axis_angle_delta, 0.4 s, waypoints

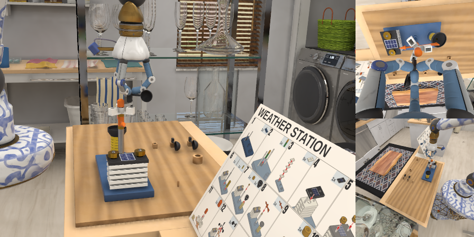R 431 -139 1120, -2 3 -100, 57 82 2, 8, tips 0 -12 130, 11 6 131, -10 5 130. Base. Camera 281 -1132 1336, 26 93 -27, 96 -26 3

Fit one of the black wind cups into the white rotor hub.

position: 0.2 0.0 -1.5; rotation: -0.69 -0.58 -0.42 0.8; gripper: 0.0; thumb: 0.0 0.4 -0.3; index: -0.7 -0.3 -0.5; middle: 0.7 -0.3 -0.4
base: 0.0 0.0 0.0
